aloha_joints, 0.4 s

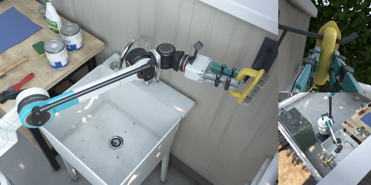R joints 24 58 85 -95 57 93, 837 -594 1297, 16 -98 7, -99 -16 0, 25. Torso joints 20. Camera 184 -742 1993, 47 40 -79, 65 -76 0
[0.425, 1.012, 1.484, -1.662, 0.988, 1.625, 0.21, 0.020]

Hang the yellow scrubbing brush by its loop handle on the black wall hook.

[0.424, 1.015, 1.478, -1.655, 0.988, 1.628, 0.51, 0.020]
